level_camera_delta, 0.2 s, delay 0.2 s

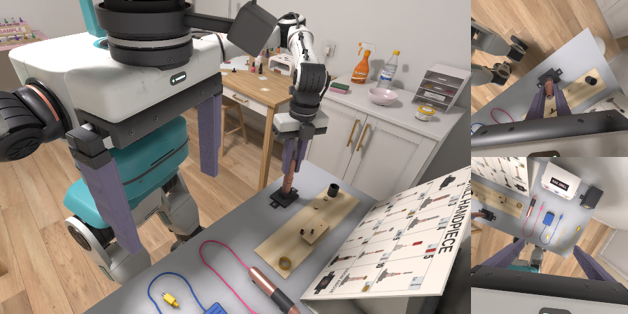R -63 232 219, 0 100 0, -52 0 -85, 128. L 173 467 565, 0 100 0, 97 0 26, 22. Base. Camera 588, 2 61 79, 100 -4 0

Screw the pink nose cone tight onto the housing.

R500500500 L501501500500499499512
